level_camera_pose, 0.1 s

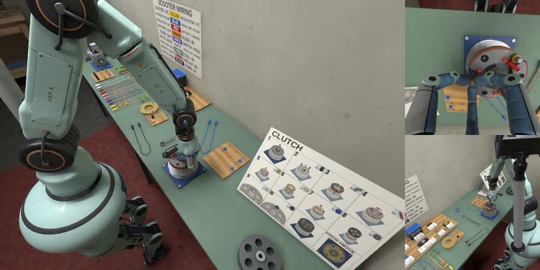R -65 625 444, -1 100 0, -19 0 98, 9, tips 0 -13 132, 11 6 131, -10 5 132. Base. Camera 736, -1 73 68, 100 2 0
R484656361499600500481500598009t500500500i500500500m500500500 B500500500

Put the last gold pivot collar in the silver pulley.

R484656361499600500481500598000t500504497i496496497m505495496
